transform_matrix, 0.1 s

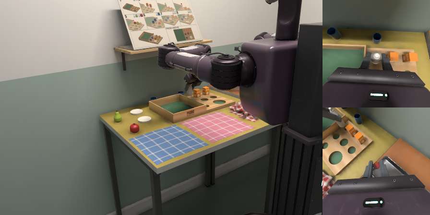R 698 -198 116, 31 56 -76, 87 -49 0, 19. L 669 97 89, 63 10 -77, 17 -99 0, 31. Base. Camera -700 697 539, 89 -28 -35, -31 -95 -6
right matrix: 0.374 0.873 0.314 0.698 0.665 -0.488 0.565 -0.198 0.646 -0.002 -0.763 0.116; gripper: 0.019
left matrix: 0.757 0.166 0.632 0.669 0.130 -0.986 0.103 0.097 0.640 0.004 -0.768 0.089; gripper: 0.031
base: 0.000 0.000 0.000

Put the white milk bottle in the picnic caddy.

right matrix: 0.374 0.873 0.314 0.698 0.665 -0.488 0.565 -0.198 0.647 -0.003 -0.763 0.116; gripper: 0.010
left matrix: 0.754 0.170 0.634 0.674 0.134 -0.985 0.105 0.098 0.643 0.006 -0.766 0.078; gripper: 0.026
